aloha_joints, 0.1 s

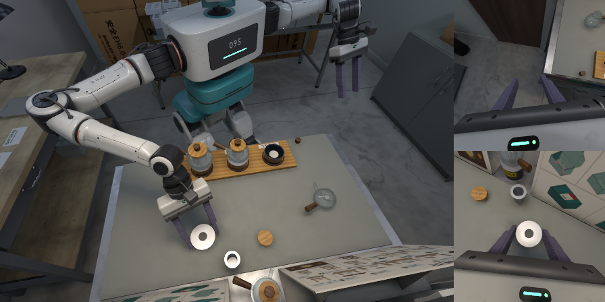R joints 111 78 -123 115 -114 59 53, 497 -404 29, 46 -7 -88, -15 -99 0, 71. L joints 92 80 -77 131 -99 81 44, 439 304 150, 47 -7 -88, -14 -99 0, 61. Torso joints 226. Base. Camera 692 -431 648, -51 34 -79, 61 79 -4
[1.614, 1.389, -1.336, 2.285, -1.719, 1.416, 0.763, 0.48, 1.937, 1.363, -2.141, 2.007, -1.984, 1.024, 0.920, 0.56, 0.226, 0.000, 0.000, 0.000]

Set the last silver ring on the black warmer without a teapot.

[1.616, 1.373, -1.334, 2.280, -1.719, 1.421, 0.769, 0.48, 1.946, 1.367, -2.134, 2.008, -1.969, 1.033, 0.901, 0.53, 0.226, 0.000, 0.000, 0.000]
